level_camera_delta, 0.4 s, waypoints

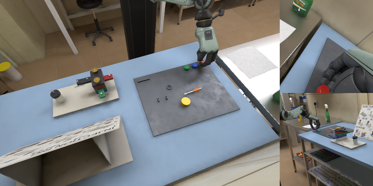R 299 557 536, 0 100 0, 18 0 -98, 18, tips 20 37 148, 30 74 150, 7 73 150, -13 49 71. Base. Camera 600, -4 85 53, 100 4 0

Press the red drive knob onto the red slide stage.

R431455480500498500485t501509498i500496499m501497499r500501497 B500500500
